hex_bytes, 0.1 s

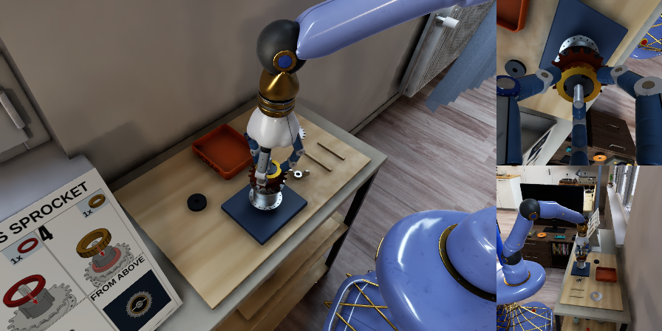R 52 489 427, -1 100 -1, 64 0 -76, 44, tips 0 -31 146, 25 15 146, -26 15 146. Camera 635, 2 75 66, 100 -2 0

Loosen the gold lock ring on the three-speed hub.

8008057FE7FD8046B7CB98007CE81084382E8247B781A820
